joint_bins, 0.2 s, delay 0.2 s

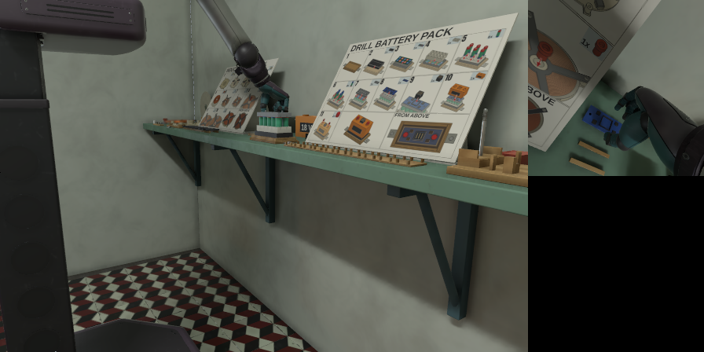R joints -40 69 -27 86 -36 -6 75, 630 188 848, 0 0 -100, 100 -1 0, 32, tips 15 15 124, 15 79 125, 6 44 74, -10 40 66, -21 39 60. Torso joints 798. Base. Camera -66 -871 907, 52 83 -19, 85 -53 0

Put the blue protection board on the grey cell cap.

127 133 126 125 132 126 128 84 128 128 128 128 128 128 128 128 128 128 128 128 128 128 128 128 128 128 128
